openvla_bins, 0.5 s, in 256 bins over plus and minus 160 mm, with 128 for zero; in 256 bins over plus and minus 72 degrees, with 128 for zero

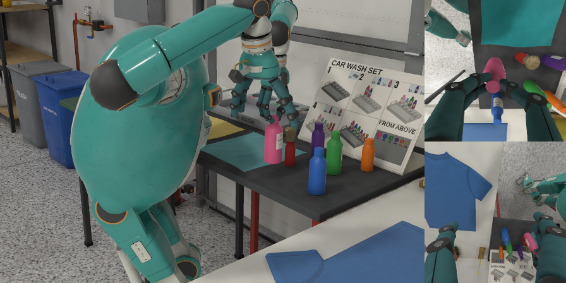R 110 -56 1188, 15 86 48, -75 -22 62, 126, tips 0 -75 146, 12 74 147, -12 74 147. L 177 -73 1622, 1 94 34, 82 -20 54, 14, tips 0 15 145, 12 -14 146, -12 -19 147. Base. Camera 1468, -1 -94 -34

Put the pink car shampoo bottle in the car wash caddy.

128 128 128 128 128 128 255 128 128 128 128 128 128 128 128 128 122 80 181 128 154 137 0 128 128 128 128 128 128 128 128 128 128 128 128
